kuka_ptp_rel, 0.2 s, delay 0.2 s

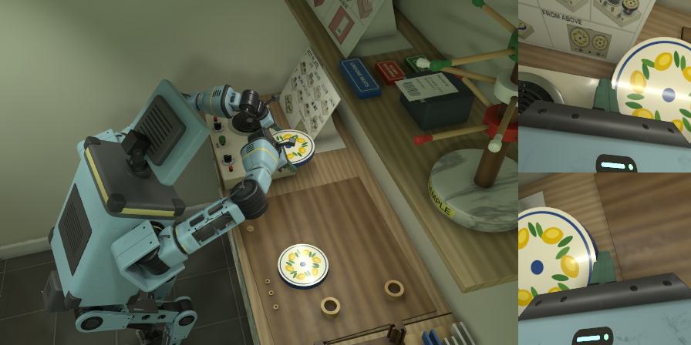R joints 143 9 -106 75 -103 77 85, 686 -51 113, 54 -15 -83, -29 -96 -2, 0. L joints 130 27 -84 70 -106 70 30, 748 165 123, 55 -12 -83, -25 -97 -3, 0. Torso joints 281. Base. Camera 26 -1209 1420, 29 65 -70, 89 -46 -6

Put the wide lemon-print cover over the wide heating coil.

R: PTP_REL {A1 -0.59, A2 -1.64, A3 0.30, A4 -2.63, A5 0.08, A6 -0.60, A7 -1.43}
L: PTP_REL {A1 -0.09, A2 0.27, A3 0.12, A4 -1.21, A5 0.14, A6 -0.07, A7 -0.82}
L: GRIP(0.4)
